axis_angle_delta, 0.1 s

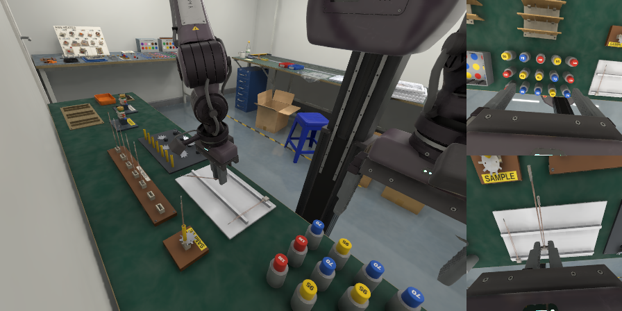R 399 -107 79, -17 0 -99, -1 -100 0, 14. L 406 239 216, 0 0 -100, 0 -100 0, 110. Base. Camera 673 229 430, -57 -61 -54, -75 65 6

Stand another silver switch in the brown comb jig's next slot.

right position: 3.3 -2.7 0.6; rotation: 0.00 -1.00 0.00 14.2; gripper: 0.9
left position: 0.0 0.0 0.0
base: 0.0 0.0 0.0
